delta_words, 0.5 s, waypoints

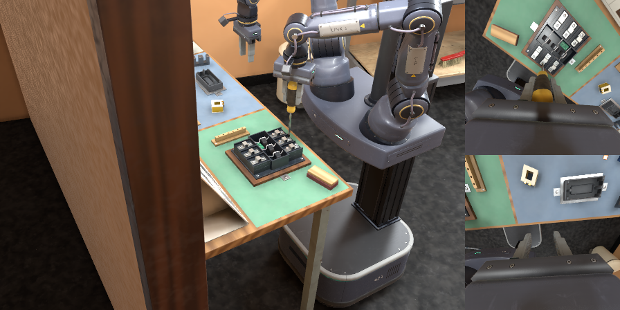R 46 887 1600, 0 100 0, -48 0 88, 45. L 173 852 1275, 1 100 0, -89 0 45, 29. Base. Camera 1915, 0 64 77, 100 0 0

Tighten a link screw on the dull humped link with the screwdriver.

R right 0 L right 1 down 3 near 2 cw 61 close 29
